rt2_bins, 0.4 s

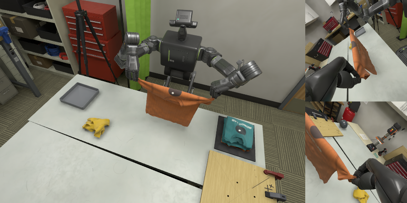R 571 -133 364, -1 0 -100, 91 41 0, 0, tips 14 41 125, 19 54 126, 5 48 126, -13 47 122, -27 49 110. L 542 315 363, -1 0 -100, -24 97 0, 0, tips 15 -39 126, 17 -51 126, 6 -45 63, -10 -43 56, -22 -41 51. Base. Camera 1289 230 1026, -64 -23 -73, -36 93 2

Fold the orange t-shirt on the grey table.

0 127 128 129 128 128 128 255 128 128 128 128 128 128 128 128 128 128 128 128 128 128 128 127 128 130 128 128 128 255 128 128 128 128 128 128 128 128 128 128 128 128 128 128 128 128 128 128
